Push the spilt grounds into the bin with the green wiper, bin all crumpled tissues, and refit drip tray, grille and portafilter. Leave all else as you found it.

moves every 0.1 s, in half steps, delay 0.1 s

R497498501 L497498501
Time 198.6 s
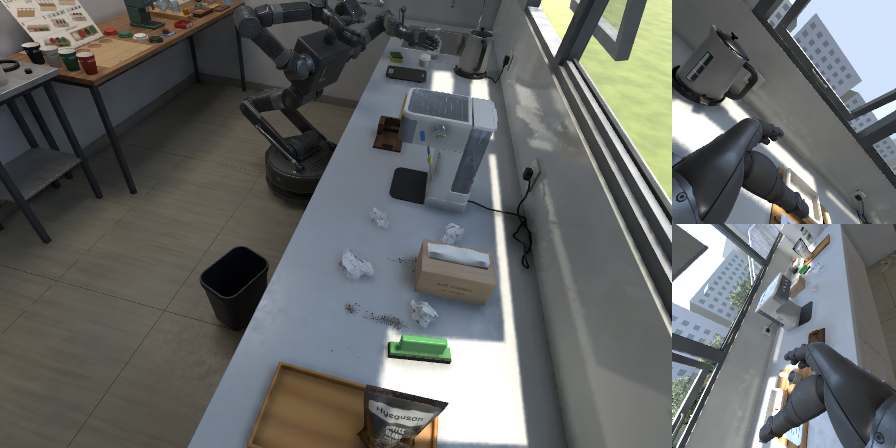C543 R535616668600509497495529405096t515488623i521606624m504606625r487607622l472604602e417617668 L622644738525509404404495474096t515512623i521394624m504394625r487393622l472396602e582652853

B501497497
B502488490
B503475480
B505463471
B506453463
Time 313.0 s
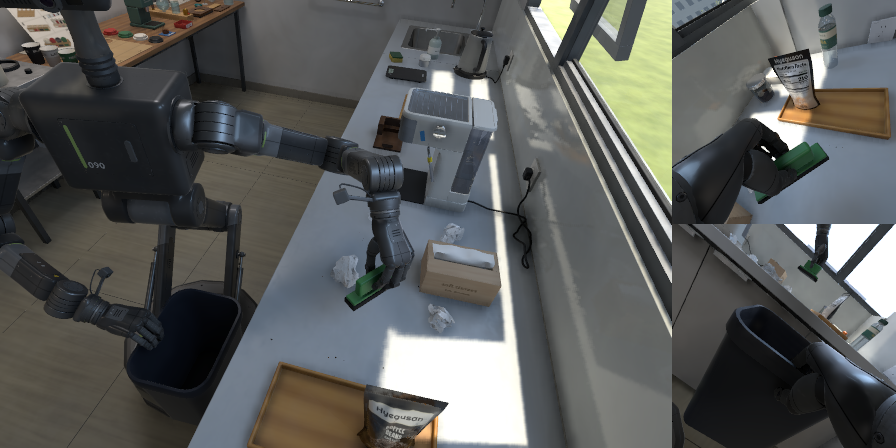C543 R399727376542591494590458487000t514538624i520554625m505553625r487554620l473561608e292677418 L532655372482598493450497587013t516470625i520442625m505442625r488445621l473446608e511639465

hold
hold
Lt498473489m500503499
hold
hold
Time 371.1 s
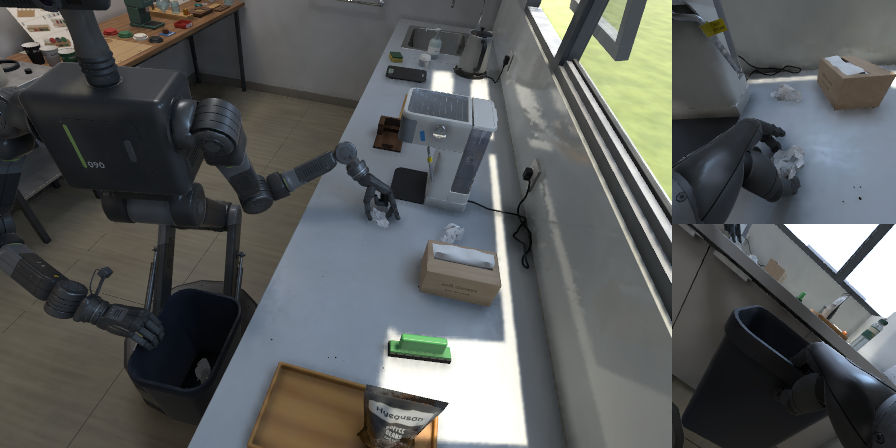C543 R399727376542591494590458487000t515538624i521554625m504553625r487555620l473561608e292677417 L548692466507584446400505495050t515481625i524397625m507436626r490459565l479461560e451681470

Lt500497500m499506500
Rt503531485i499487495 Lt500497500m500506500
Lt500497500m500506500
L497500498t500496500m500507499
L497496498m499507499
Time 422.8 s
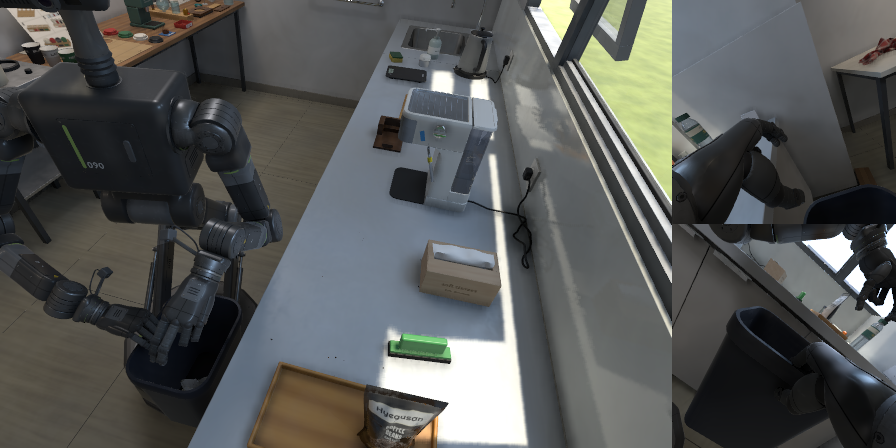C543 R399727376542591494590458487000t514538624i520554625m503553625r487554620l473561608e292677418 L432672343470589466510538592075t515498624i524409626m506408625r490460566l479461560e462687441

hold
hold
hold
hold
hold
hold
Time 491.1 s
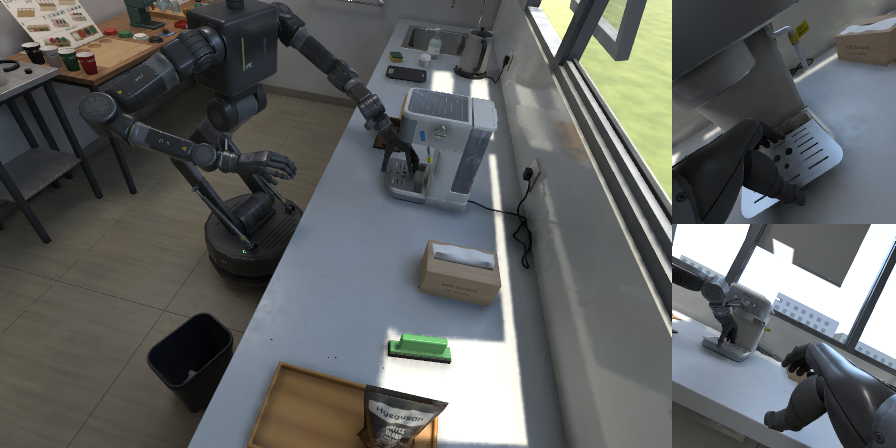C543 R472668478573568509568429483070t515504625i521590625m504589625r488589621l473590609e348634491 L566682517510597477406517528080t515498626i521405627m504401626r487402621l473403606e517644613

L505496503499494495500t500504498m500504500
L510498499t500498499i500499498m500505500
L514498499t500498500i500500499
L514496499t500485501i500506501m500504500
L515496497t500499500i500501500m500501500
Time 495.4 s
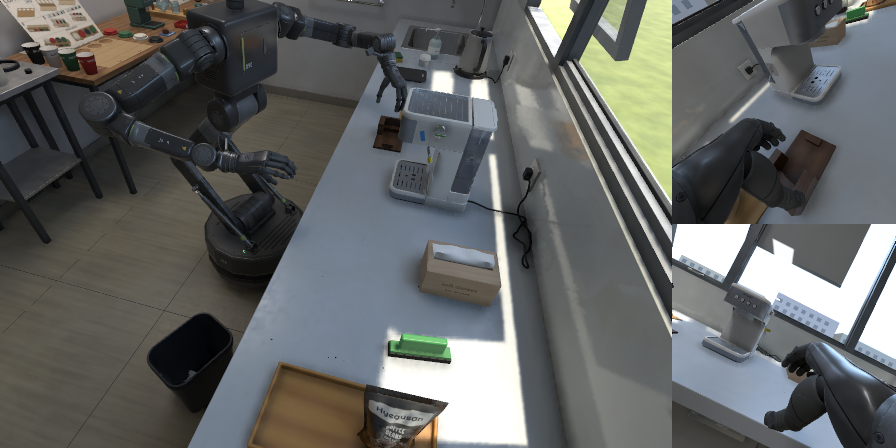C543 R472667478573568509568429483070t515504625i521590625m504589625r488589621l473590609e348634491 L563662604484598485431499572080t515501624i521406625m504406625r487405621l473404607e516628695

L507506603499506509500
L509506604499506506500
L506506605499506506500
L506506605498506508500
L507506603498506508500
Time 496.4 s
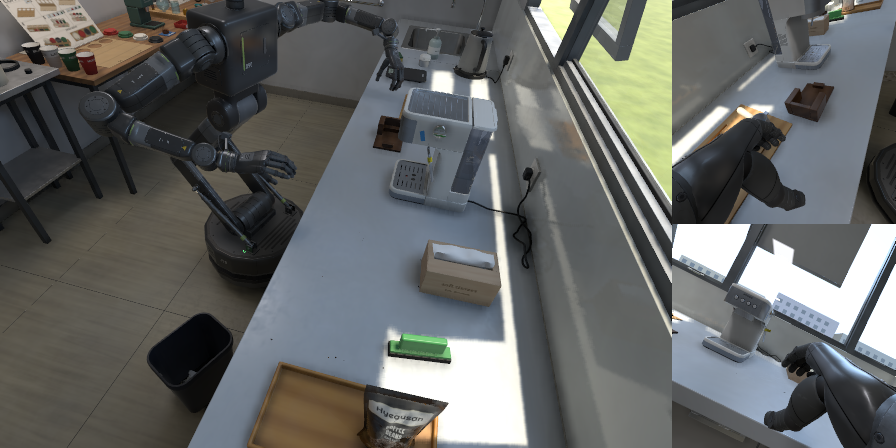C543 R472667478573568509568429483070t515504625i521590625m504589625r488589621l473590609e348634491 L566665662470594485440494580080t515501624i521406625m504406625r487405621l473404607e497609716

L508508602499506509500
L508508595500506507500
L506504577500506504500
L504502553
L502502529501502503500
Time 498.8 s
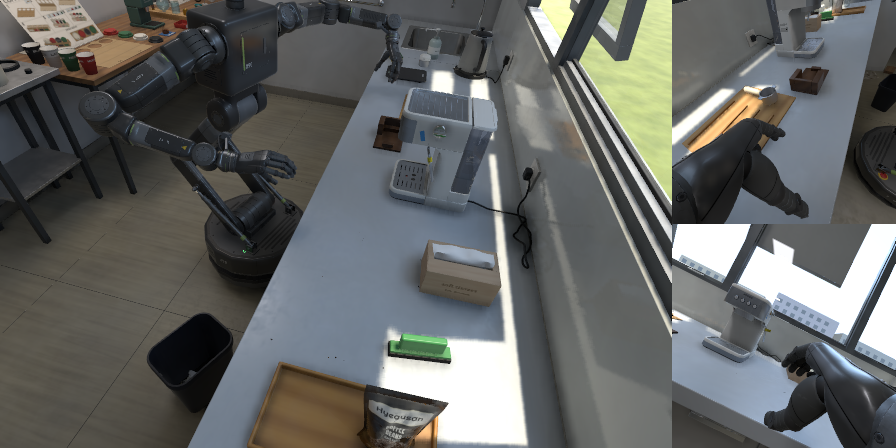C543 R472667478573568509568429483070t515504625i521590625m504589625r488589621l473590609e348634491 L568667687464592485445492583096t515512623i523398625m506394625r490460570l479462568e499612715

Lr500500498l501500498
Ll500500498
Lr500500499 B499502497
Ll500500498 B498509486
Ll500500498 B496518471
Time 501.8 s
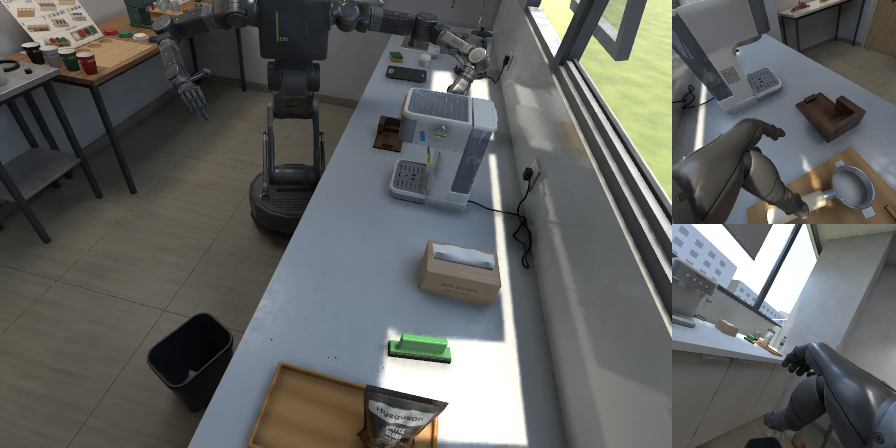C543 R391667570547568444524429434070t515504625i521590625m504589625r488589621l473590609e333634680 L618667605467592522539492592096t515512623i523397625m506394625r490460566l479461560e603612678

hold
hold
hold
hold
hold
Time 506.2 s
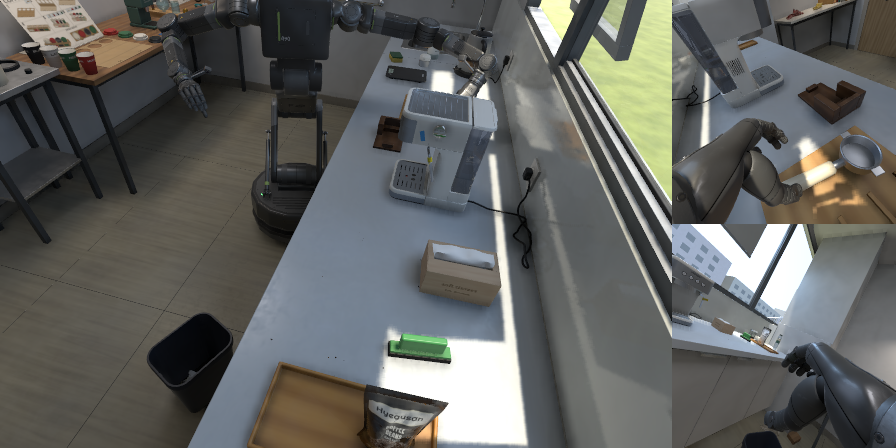C543 R390667571546568443523429433070t515504625i521590625m504589625r488589621l473590609e334634683 L632674613466593517541498591061t515490625i523415626m506414625r490460566l479461560e603617673

L517508510498500499500t500494500m500504500r500500499
L507502504t500499500m500501500r500499500
Lt500494500i500503500m500504500r500500499
Lt500503500i500501500m500499500r500500501
hold
L498500499t500499500i500502500m500503500
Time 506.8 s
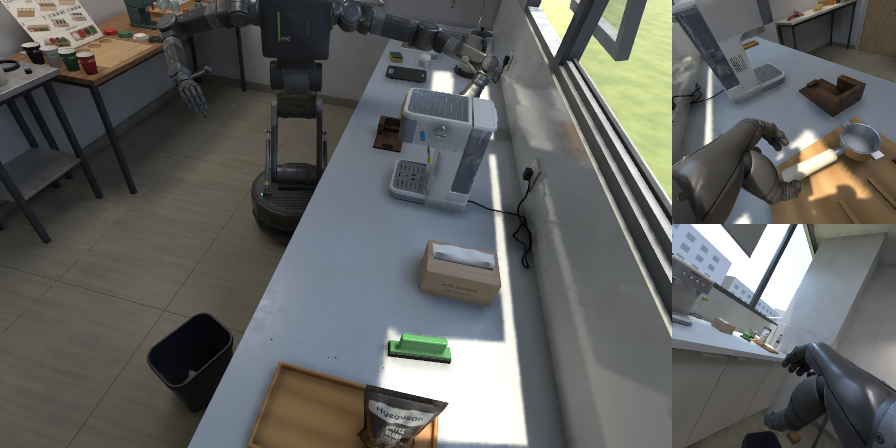C543 R390667571546568443523429433070t515504625i521590625m504589625r488589621l473590609e334634683 L634675615467593517541498591054t515487625i523417626m506418626r490460566l479461559e603619672

L495508501t500491500i500508500m500510500
L489518503t500489500i500512500m500512500
L484534504499502502500t500489500i500512500m500512500r500500499
L480546507t500489500i500513500m500513500
L480550507t500489500i500511500m500508500
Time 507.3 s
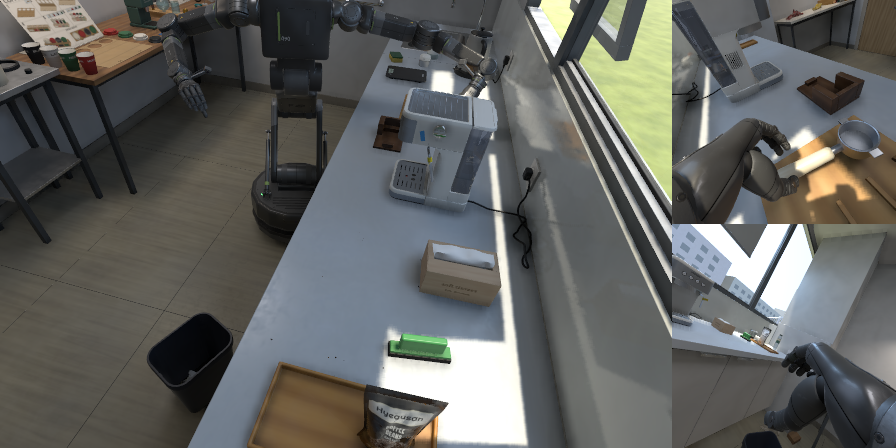C543 R390667572546568443522429433070t515504625i521590625m504589625r488589621l473590609e334634683 L632681616466593517541499591032t515477625i523430626m506430626r490460566l479461559e603619674

L483544506t500496500i500506500m500506500
L488534505t500495500i500504500m500501500
L492528502t500493498i500503499m500505498
L496518500t502480494i499510497m500509496r500499498l500499498
L498508499t502476491i498513495m499511495r500500497l501500497
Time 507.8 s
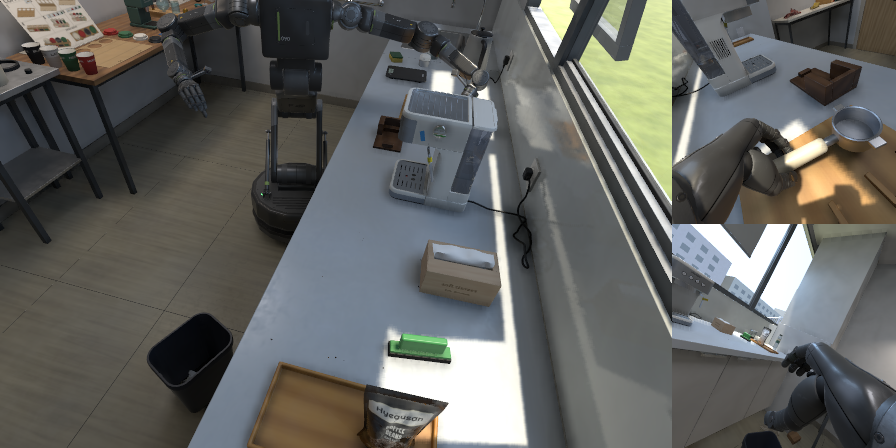C543 R390667572546568443522429433070t515504625i521590625m504589625r488589621l473590609e334634683 L628690618466593516542499591021t515472625i524436626m506436626r490460566l479461559e603621675

Ll501499497
Lt503478492i498512496r500500497l501499497
Lt503478491i498513495m500509497r500500497
Lt503476491i498514495m500510497l500500498
Li498515495r500500497l500500498
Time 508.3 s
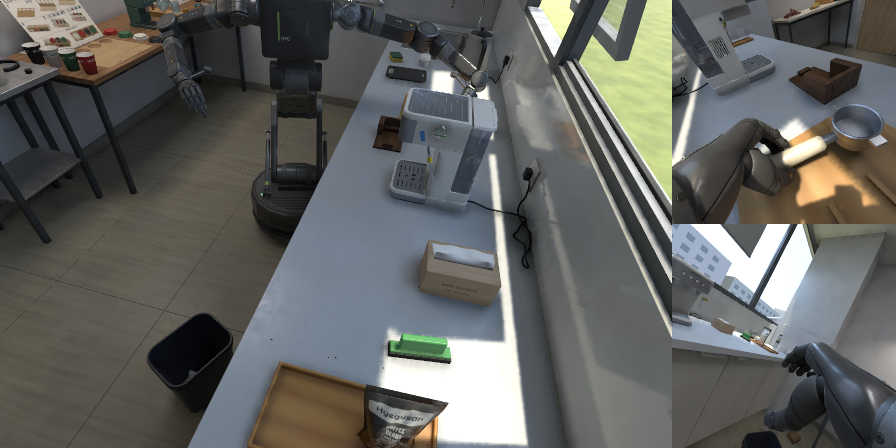C543 R390667571546568443522429433070t515504625i521590625m504589625r488589621l473590609e334634683 L628691617466593516542500591012t515467623i523438625m506440623r490460561l479460555e602621675

Lt503478491l500500498
L500502500502500501500t503479492i498514495m499508497r500499497l500499498
Lt502482494i498512496m499506498l500499498
Lt502485495i498511497m499505499r500499498
L501500503t501486496i498510497m500503500l500499499
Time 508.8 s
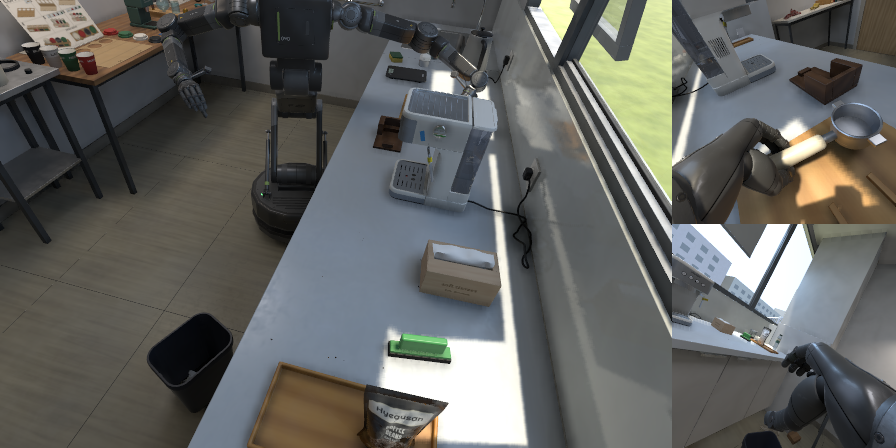C543 R390667571546568443522429433070t515504625i521590625m504589625r488589621l473590609e334634683 L628691617466593516542500591011t515466623i524439625m506441623r490459558l478459552e602622675

L502494501t501488496i498509497r499499499
L500488500t501490497i499507497m500501500r499499499
L498478499t501494498i500506498m500499500
L498468499t500496499i500505498m500498500r500499499
L498456499t500495499i499507498m500499500
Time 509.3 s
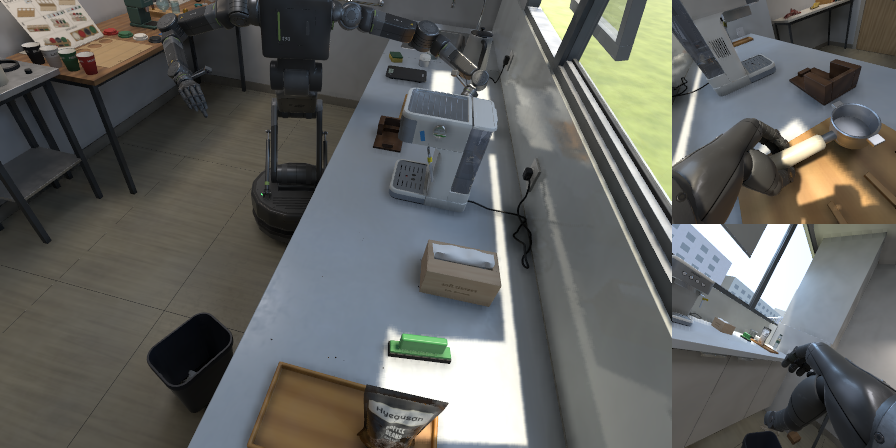C543 R390667571546568443523429433070t515504625i521590625m504589625r488589621l473590609e334634683 L628688618466593516541499591012t515467623i524438625m506441624r490457556l478458551e603618677

L497446498t501491497i499508497m500502499
L499440497t502487496m499505498
L499438497
L499450497t502485496i498510497m500505498
L498466499t502485495
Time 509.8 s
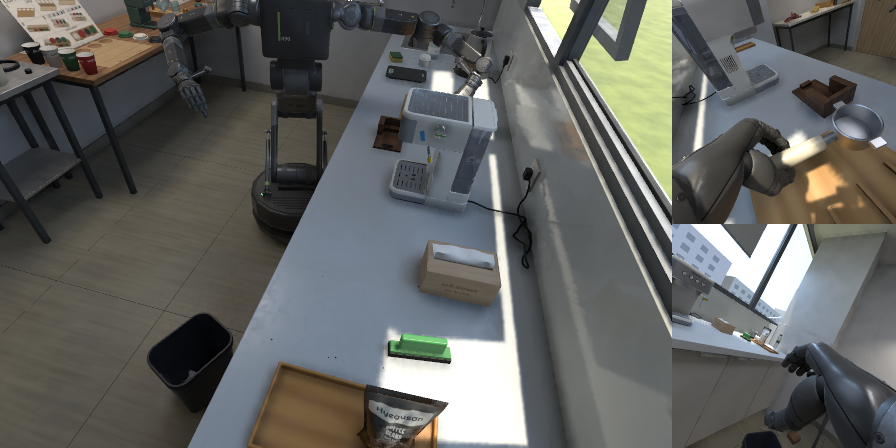C543 R390667571546568443523429433070t515504625i521590625m504589625r488589621l473590609e334634683 L629674617466593516541499591011t515467623i524439625m506442624r490457556l478458551e604609680

L497482498
L497492498t501487496
Lt501489497i499509497m500503499
Lt501490497m500502499
L498498499t501491497i499507498
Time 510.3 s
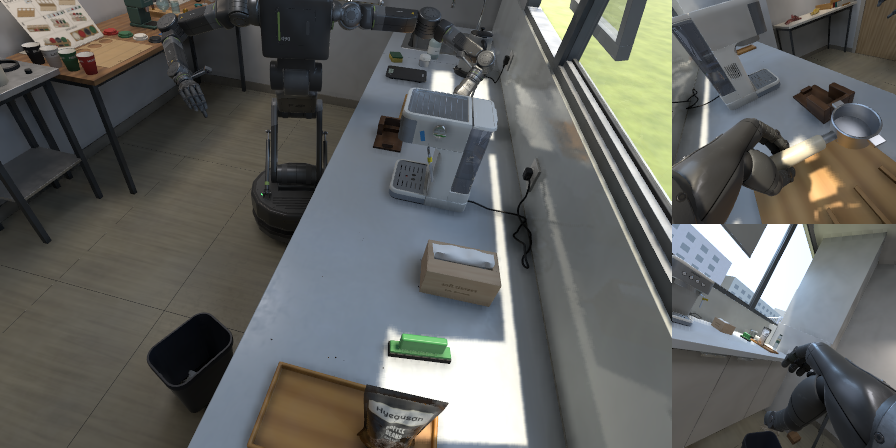C543 R390667571546568443523429433070t515504625i521590625m504589625r488589621l473590609e334634683 L628671617466593516541499591011t515467624i523439625m507443624r490457556l478458551e604608680

Lt501492498i499506498m499501499
Lt501493498
hold
Lt501492498i499507498
Lt501491498
hold
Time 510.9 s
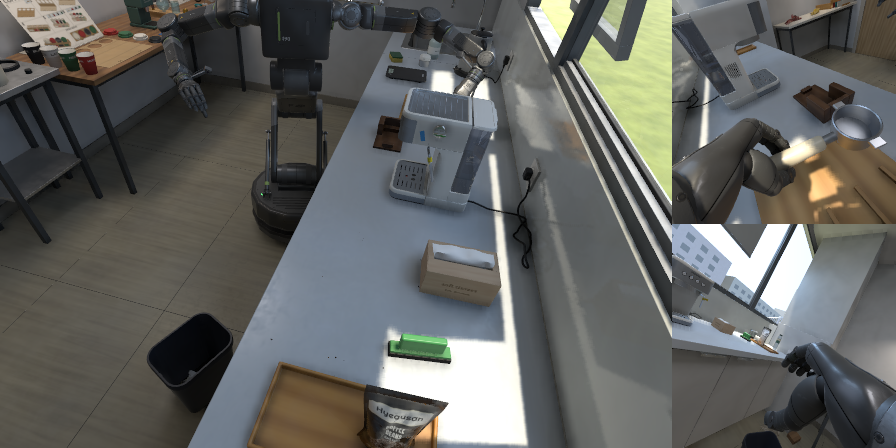C543 R390667571546568443523429433070t515504625i521590625m504589625r488589621l473590609e334634683 L628671617466593516541499591012t515468624i523439625m506442624r490457556l478458551e604608680

L496496500m500502499
L492494493502498501500t502484495i498511496m500505498r500500501
L486490480502494501500t503477491i498515495m500509496
L472484461500490500500
L457476438500486500500t503477491
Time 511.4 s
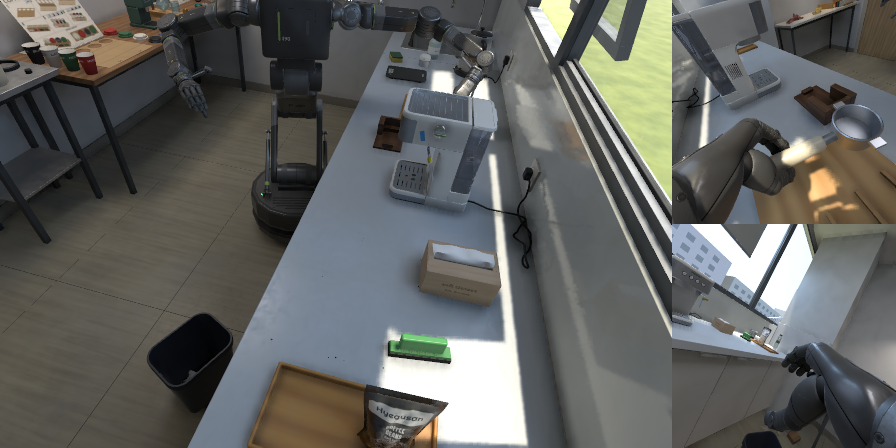C543 R390667572546568443523429433070t515504625i521590625m504589625r488589621l473590609e334634683 L626671615465592516539499592010t515466624i523440625m506443624r490457556l478458551e604606681

L446470425500480500500t502478492
L441468418499478502500t502480493r500500499
L441466415499478502500t502481493i497513495m500506497
L440466412500478500500t502483494i498512495
L442468413500476500500t501484495i498511496m500505498
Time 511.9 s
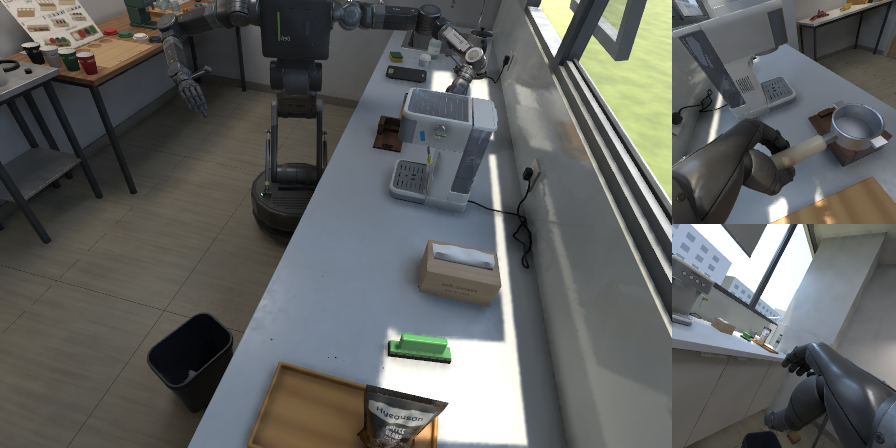C543 R390667571546568443523429433070t515504625i521590625m504589625r488589621l473590609e334634683 L612663594463592509521499598010t515466624i523440625m506443624r490457556l478458551e604608680

L442468413499476502500t501485495m499504498
L440468412499476502500
L441468415500478500500e492542449
L437470422500476500500
L431474432500474500500t502483495i498512496m500505498
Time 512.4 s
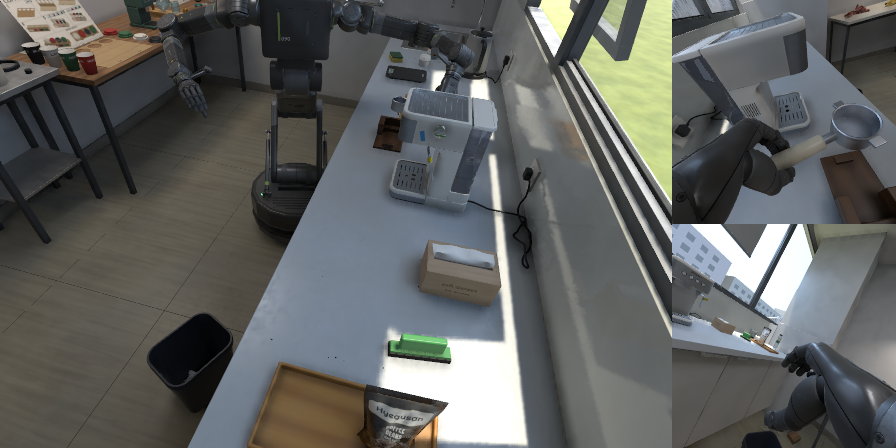C543 R390667571546568443523429433070t515504625i521590625m504589625r488589621l473590609e334634683 L597656572462593502502499600010t515467624i523440625m506443624r490457556l478458551e603618671

L422484455499474502500
L412494481499472502500t502482494
L401502500499470502500t501483494
L395506513501468503500t501484495
L393508517501468503500t501485495i499511496m500504498
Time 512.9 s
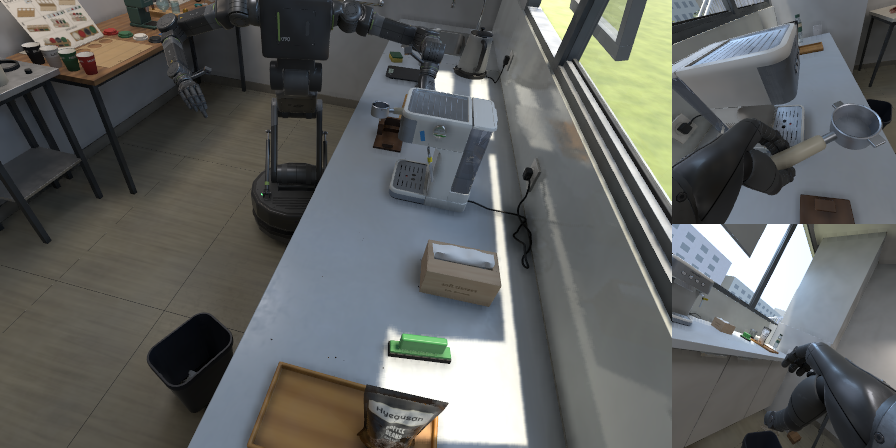C543 R390667571546568443522429433070t515504625i521590625m504589625r488589621l473590609e334634683 L572654562464593491474499597010t515467624i523440625m506443624r490457556l478458551e602621666

L392510516502468501500t501486495
L395508513499470502500t501486496
L402508513499470502500t501486496
L420506511499474502500t501485495
L442502508499482502500
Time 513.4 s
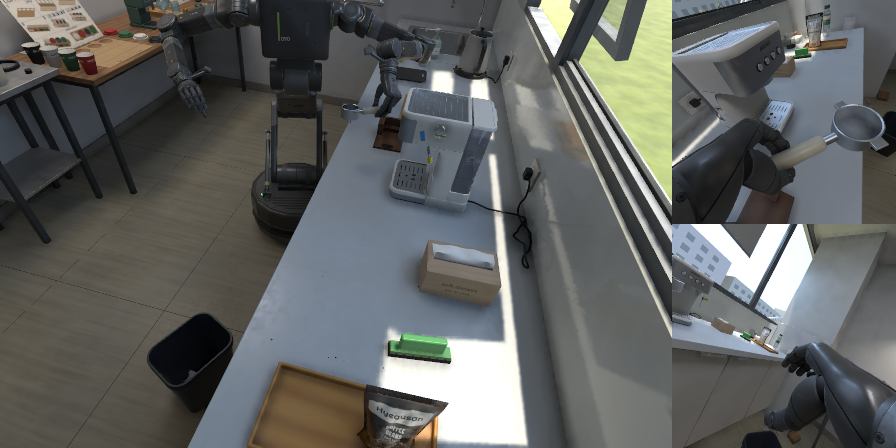C543 R390667571546568443522429433070t515504625i521590625m504589625r488589621l473590609e334634683 L544657567467593481448499585010t515467624i524440625m506444624r490457556l478458551e596632654

L467500504501490503500t502485495
hold
L500498500
L503498499500500500500t502484495
Li498511496
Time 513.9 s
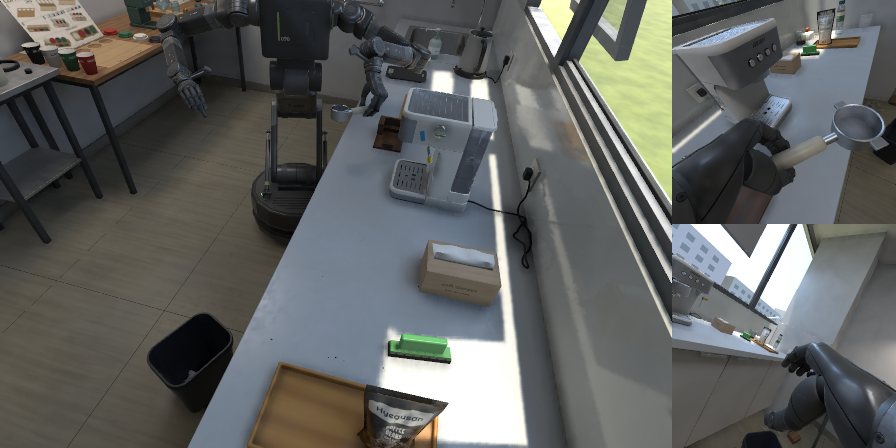C543 R390667571546568443522429433070t515504625i521590625m504589625r488589621l473590609e334634683 L538657567468592479442499582010t515467624i524440625m506444624r490457556l478458551e594634651

L500498500m500505498
B502497504
B509490515
B519481530
Lt502485495 B529472545
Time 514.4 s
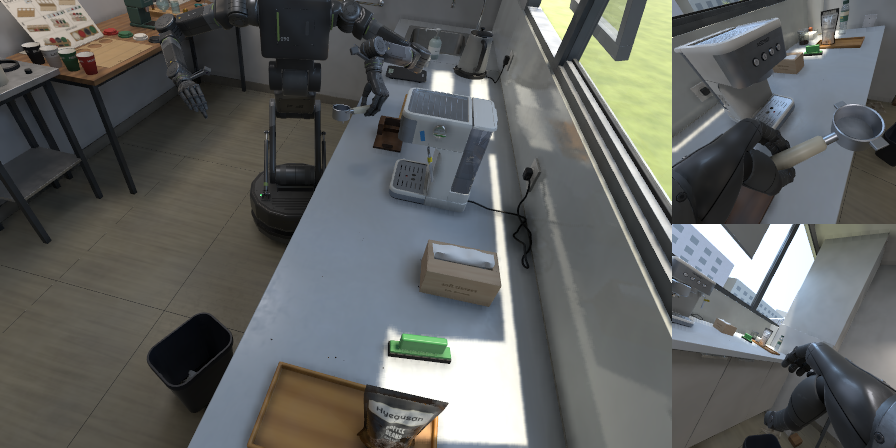C543 R392667565549568445526429435070t515504625i521590625m504589625r488589621l473590609e330634673 L540657568469592477438499579010t515467624i524441625m506444624r490457556l478458551e591635652

B537464556
B542459564
B543458567
B542460565
B539463561
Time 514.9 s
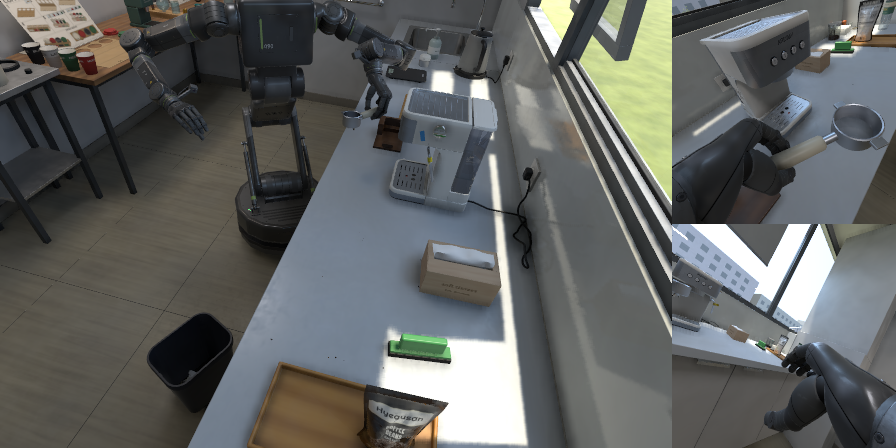C543 R402668525561568459540429442070t515504625i521590625m504589625r488589621l473590609e317634617 L545657562476593471422499562010t515467624i524440625m506444624r490457556l478458551e576635658

B532470550
B524476539
B514486522
B506493510
B503491511
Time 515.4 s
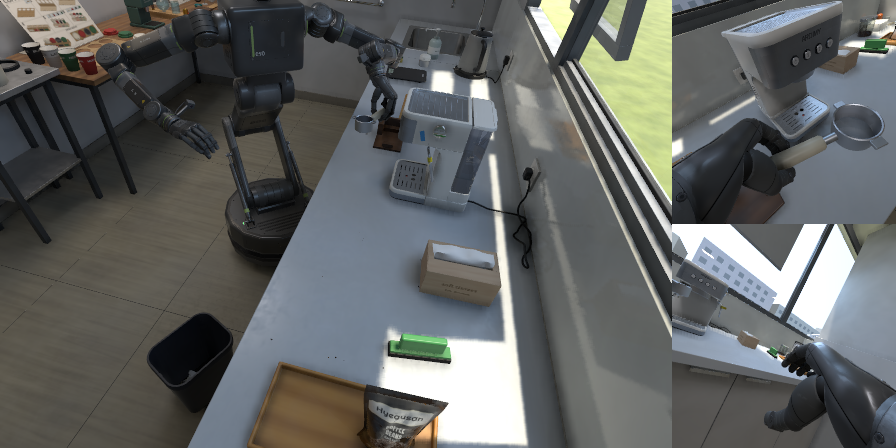C543 R412668505565568467547429447070t515504625i521590625m504589625r488589621l473590609e316634587 L550657560479593469415499552010t515467624i524440625m506444624r490457556l478458551e568634660

B506480524
B512467540
B518456552
B522448560
B523445564
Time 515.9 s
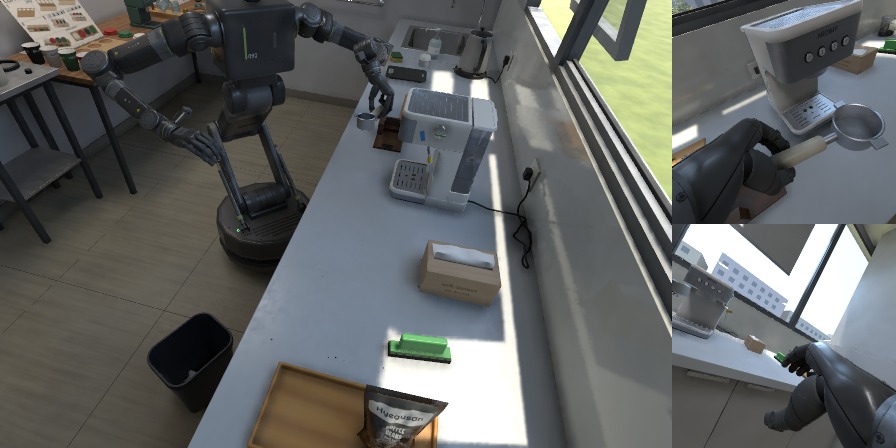C543 R420668488570568477555429455070t515504625i521590625m504589625r488589621l473590609e313634552 L547657563485593465408499538010t515467624i524440625m506444624r490457556l478458551e550635663

B523445567
B521449563
B518455555
B515464544
B510475530
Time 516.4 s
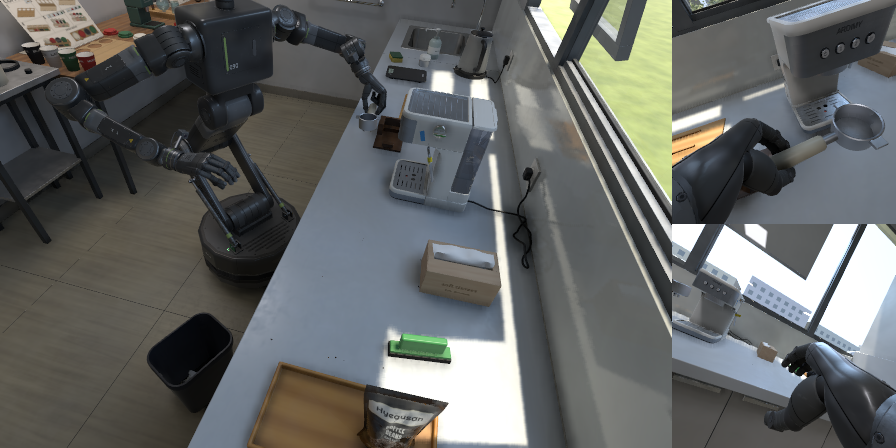C543 R436668465573568493563429469070t515504625i521590625m504589625r488589621l473590609e317634504 L543657567493593463401499516010t515467624i524440625m506444624r490457556l478458551e524634666

B504488514
B501493508
B499487515
B498474529
B498462542
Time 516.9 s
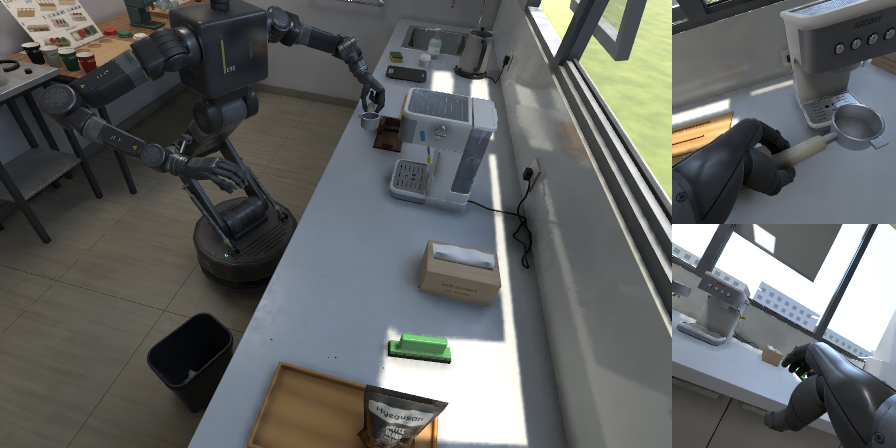C543 R442667462573569498566429474070t515504625i521590625m504589625r488589621l473590609e319634491 L542658571495592462400498509010t515467624i524440625m506444624r490457556l478458551e514634666

B499451552
B499445558
B499443561
B499444561
B499447559
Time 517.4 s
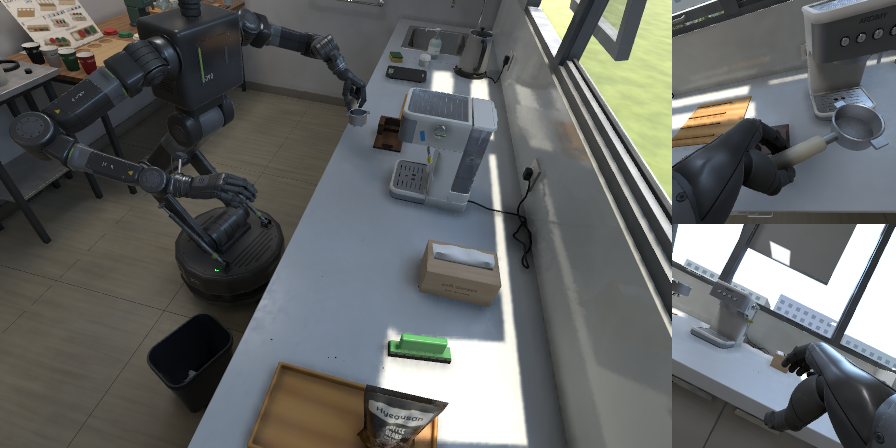C543 R450668448572568513569429486070t515504625i521590625m504589625r488589621l473590609e324634459 L526657574503593462401499490010t515467624i524440625m506444624r490457556l478458551e486635665

Lt502486496m500504497 B499455551
B499463542
B499474529
B499486516
Lt502484495m499505497
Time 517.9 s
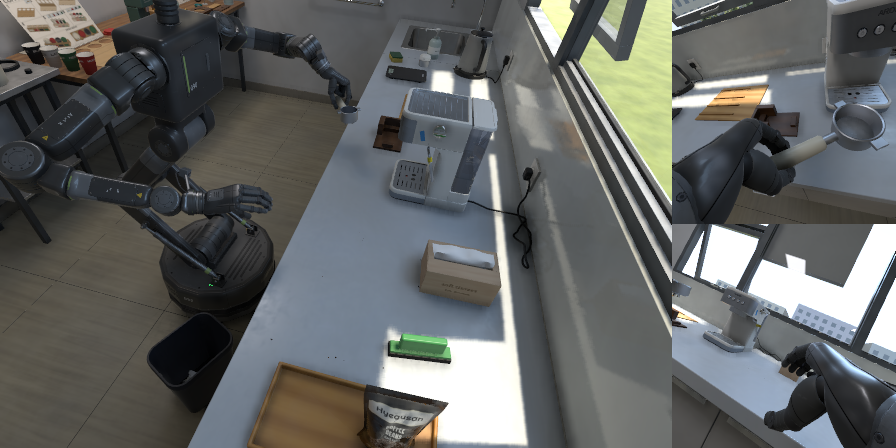C543 R460668439569568524571429498070t515504625i521590625m504589625r488589621l473590609e335634426 L514657577509593463404499474010t515467624i524441625m507444623r490457556l478458551e455634659

hold
hold
Lt502483495i498512496
Lm500506497
hold
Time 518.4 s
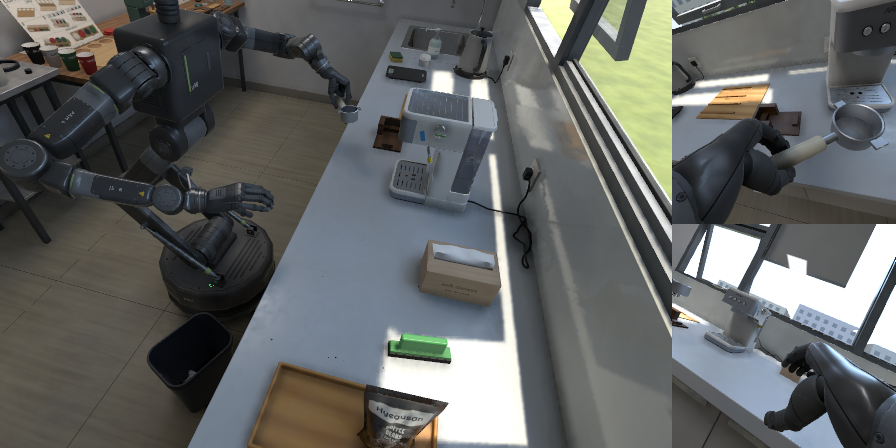C543 R460667441569568524571429498070t515504625i521590625m504589625r488589621l473590609e335634426 L515657578509593463403499474010t515467624i524441625m506444623r490457556l478458551e456635659

hold
Lt502485495m500505497
Lt502486496i498511496m499504498
Lt502487496
R507496504499500497500t500505500i500493500m500494500r500494500l500496500 L505498499i498510496
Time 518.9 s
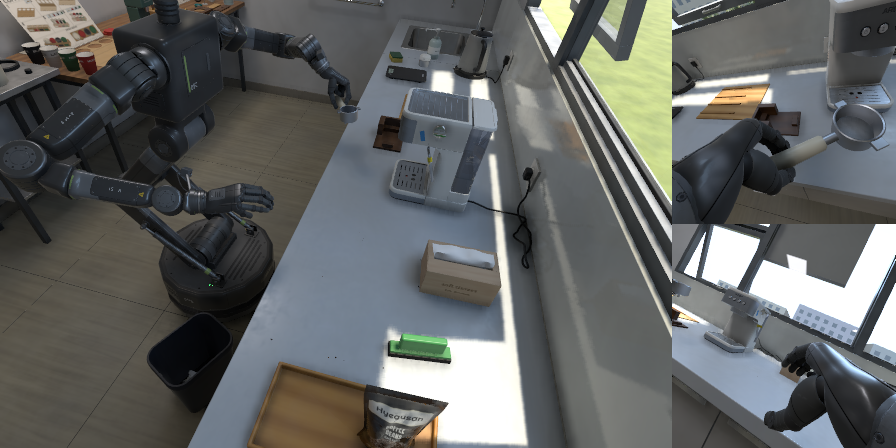C543 R460667440569568524571429498070t515504625i521590625m504589625r488589621l473590609e335634426 L515657578509593463403499474010t515467624i524441625m506444624r490457556l478458551e456635659

R518492508499498495500t500511500i500488500m500489500r500488500l500490500 L514500496499498502500m500504498
R537486517499496490500t500511500i500487500m500488500r500488500l500490500 L529504494499496502500
R557478526496494484500t500511500i500488500m500488500r500488500 L545508489500494504500
R573472533494494478500t500510500i500490500m500490500r500494500l499494499 L560510484500492504500t502485495i498511496
R580470537495492476500t500509500i500495500m500495500r500495500l500497500 L569512480499490506500
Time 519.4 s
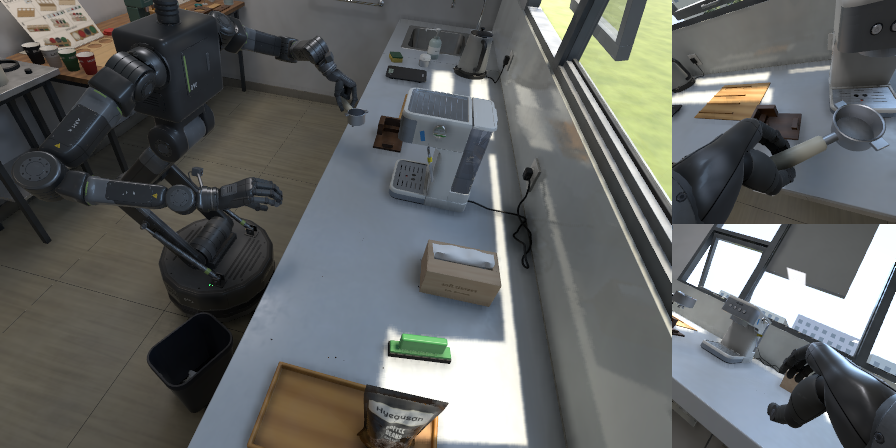C543 R472663446576560525561421503040t515518625i521573625m504573625r488574621l473577609e345644426 L524659575508593464405496470010t515467624i524441625m506444624r490457555l478458551e461638652

R583468541495492476500t500503500i500497500m500496500r500496500l500496500 L575514478499488506500
R584468542493492475500t500503500l500497500 L577516478499488506500
R584466542495492476500t500506499i500496500m500497500 L573516477499490506500t502484495i498512496m500505497
R585464540496492479500t500502500i500499500m500499500l500499500 L570514475500490504500
R584464539497494482500l500499500 L562510473501492503500e533492443
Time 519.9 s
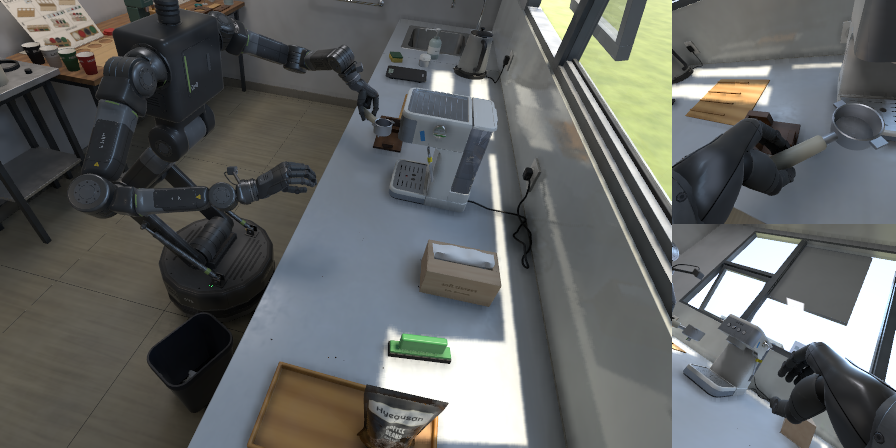C543 R496654457585544529543410511027t515526624i521568625m504569625r488570621l472573609e369657429 L545664569504593464409489460010t515467624i524441625m507444623r490457555l478458551e471640635

R584464535498496487500m500501500 L548504472501494503500
R582460534501498491500 L536498470499496502500
R583458532501498494500 L525494468
R585460533500498496500 L520492465499498497500
R585460533500498496500 L517490463t502485496m499504498
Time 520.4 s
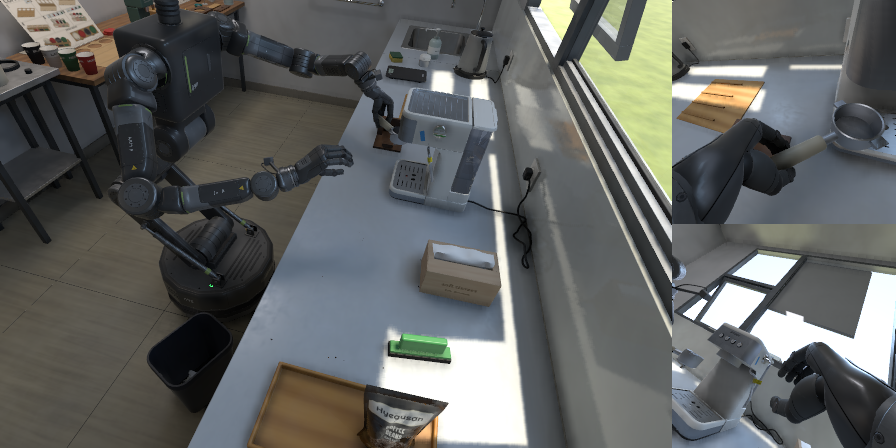C543 R520644466587537532535407513030t515525625i521569625m504570625r488570621l472572609e395657433 L555665560504594465410488457010t515467624i524441625m507444623r490457555l478458551e478638622

R581462531 L513490466
R576464528502500497500 L512490472
R560468523 L509490480t502486496i498511496
R541478517501500498500 L504494486t502488496
R523486509 L501494491i498510496m500503498
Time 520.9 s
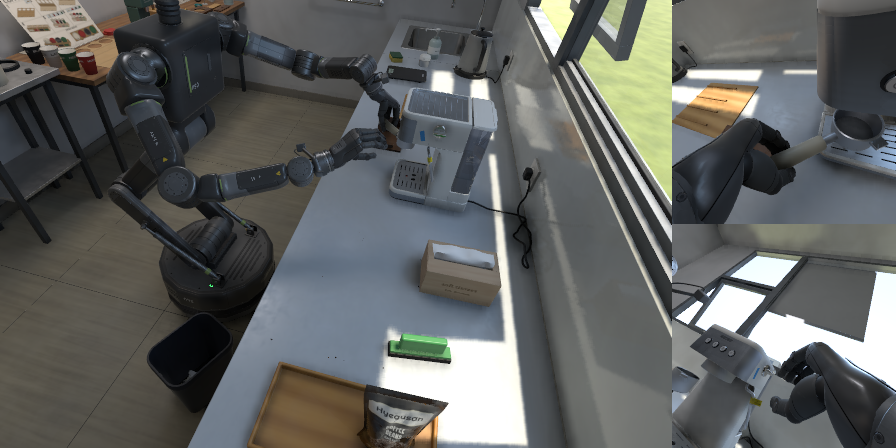C543 R539635473588535533532406512030t515525625i521569625m504570625r488570621l472572609e414652440 L558664553504594465411488457010t515467624i524441625m506444624r490457555l478458551e480636614

R507494504 Lt501489497
hold
Lt502485496i498511496m500504498
R497498501 Lt502484495i498512496m500505498
L499496502
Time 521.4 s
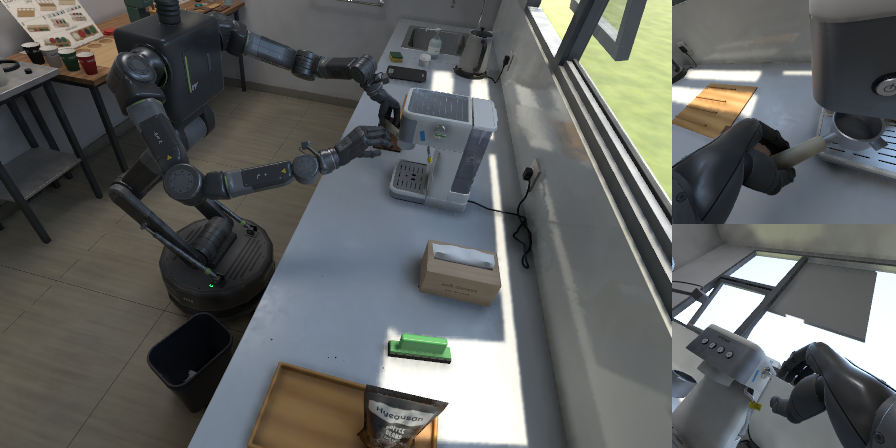C543 R540635474588534533532406512030t515525625i521569625m504570625r488570621l472572609e416652440 L558664552504594465411488457010t515467624i523441625m506444623r490457555l478458551e480636614

Lt502485495
R495496501 Lt502486496i499511496m500504498
Lt501488496m500503498
R496496500
Lt501489497i498510496
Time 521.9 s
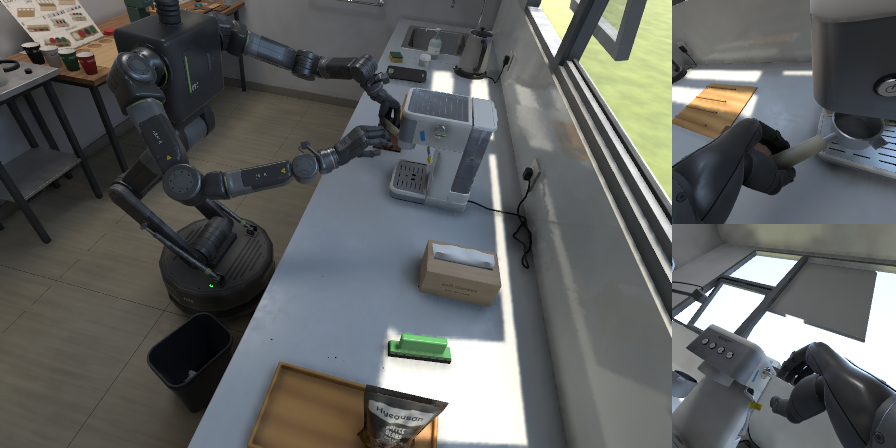C543 R540635474588534533532406512030t515525625i521569625m504570625r488570621l472572609e415652440 L559664552504594465411488457010t515468624i524441625m507444624r490457555l478458551e480636614

Lt501488497
Rt500504500i500498500m500497500r500498500l500497500 Lt502485496i498510496
R504496505t500505500i500496500m500495500r500496500l500495500 L499496497m499504498
R511494509i500496500r500495500 L502494489497500501500t502485495i498511496
R522494515t501508498i500496499m500498499 L507492481t502486496
